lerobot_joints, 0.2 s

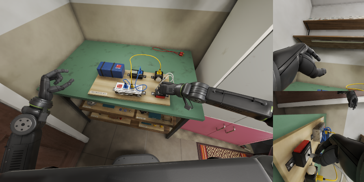R joints 51 71 -75 127 44 -23 -29, 475 -164 71, 71 3 -70, 4 100 8, 2, tips 11 28 105, 13 48 106, 5 38 53, -8 36 47, -18 35 43. L joints -22 28 23 135 107 -17 -22, 431 255 239, 68 -71 -16, -53 -34 -78, 15, tips 13 -20 105, 13 -59 105, 6 -37 62, -8 -34 55, -18 -33 50. Torso joints 670. Base. Head -3 53. Camera 125 -4 532, 60 -3 -80, -5 -100 0
{"right_j1.pos": 51.4, "right_j2.pos": 70.6, "right_j3.pos": -75.0, "right_j4.pos": 126.9, "right_j5.pos": 43.9, "right_j6.pos": -22.9, "right_j7.pos": -29.1, "right_grip.pos": 3, "right_thumb_x.pos": 11.4, "right_thumb_y.pos": 28.4, "right_thumb_z.pos": 104.9, "right_index_x.pos": 13.2, "right_index_y.pos": 48.4, "right_index_z.pos": 106.3, "right_middle_x.pos": 5.4, "right_middle_y.pos": 37.9, "right_middle_z.pos": 53.4, "right_ring_x.pos": -8.3, "right_ring_y.pos": 36.4, "right_ring_z.pos": 47.2, "right_little_x.pos": -17.9, "right_little_y.pos": 34.9, "right_little_z.pos": 43.2, "left_j1.pos": -22.4, "left_j2.pos": 28.3, "left_j3.pos": 22.9, "left_j4.pos": 135.2, "left_j5.pos": 107.3, "left_j6.pos": -16.8, "left_j7.pos": -22.1, "left_grip.pos": 18, "left_thumb_x.pos": 13.0, "left_thumb_y.pos": -20.3, "left_thumb_z.pos": 104.6, "left_index_x.pos": 12.6, "left_index_y.pos": -58.5, "left_index_z.pos": 105.2, "left_middle_x.pos": 5.6, "left_middle_y.pos": -36.8, "left_middle_z.pos": 62.1, "left_ring_x.pos": -8.4, "left_ring_y.pos": -33.7, "left_ring_z.pos": 55.4, "left_little_x.pos": -18.0, "left_little_y.pos": -33.0, "left_little_z.pos": 50.1, "t1.pos": 670.1, "forward.pos": 0.0, "left.pos": 0.0, "turn_left.pos": 0.0, "pan.pos": -2.8, "tilt.pos": 53.2}

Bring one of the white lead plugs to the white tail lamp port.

{"right_j1.pos": 51.4, "right_j2.pos": 70.5, "right_j3.pos": -75.1, "right_j4.pos": 126.8, "right_j5.pos": 44.0, "right_j6.pos": -22.8, "right_j7.pos": -29.2, "right_grip.pos": 0, "right_thumb_x.pos": 14.4, "right_thumb_y.pos": 44.4, "right_thumb_z.pos": 99.9, "right_index_x.pos": 16.2, "right_index_y.pos": 32.4, "right_index_z.pos": 100.2, "right_middle_x.pos": 5.4, "right_middle_y.pos": 37.9, "right_middle_z.pos": 53.5, "right_ring_x.pos": -8.5, "right_ring_y.pos": 35.8, "right_ring_z.pos": 46.8, "right_little_x.pos": -17.6, "right_little_y.pos": 34.9, "right_little_z.pos": 43.4, "left_j1.pos": -22.4, "left_j2.pos": 28.4, "left_j3.pos": 22.9, "left_j4.pos": 135.2, "left_j5.pos": 107.2, "left_j6.pos": -16.8, "left_j7.pos": -22.1, "left_grip.pos": 18, "left_thumb_x.pos": 13.0, "left_thumb_y.pos": -20.3, "left_thumb_z.pos": 104.6, "left_index_x.pos": 12.6, "left_index_y.pos": -58.3, "left_index_z.pos": 105.1, "left_middle_x.pos": 5.5, "left_middle_y.pos": -36.3, "left_middle_z.pos": 61.7, "left_ring_x.pos": -8.5, "left_ring_y.pos": -33.9, "left_ring_z.pos": 55.8, "left_little_x.pos": -17.7, "left_little_y.pos": -33.2, "left_little_z.pos": 49.9, "t1.pos": 670.0, "forward.pos": -0.1, "left.pos": -0.1, "turn_left.pos": 0.0, "pan.pos": -2.6, "tilt.pos": 53.2}
